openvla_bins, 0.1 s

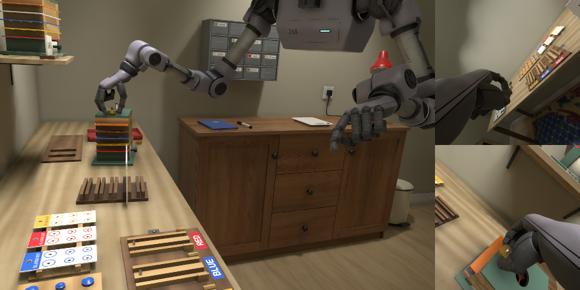R -360 -120 1174, -5 97 25, -90 6 -42, 29, tips 16 24 125, 22 68 125, 5 69 125, -11 40 63, -27 37 57. L 277 21 670, -15 95 -28, 80 28 52, 0, tips 32 -78 94, 26 -110 121, 5 -40 64, -11 -38 59, -27 -36 54. Base. Camera 396, 5 -97 -26

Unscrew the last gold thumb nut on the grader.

128 128 128 126 169 137 80 128 128 128 128 128 128 128 129 128 128 128 128 128 128 128 128 128 128 128 128 128 0 128 128 128 128 128 128 128 128 128 128 128 128 128 128 128 128 128 128
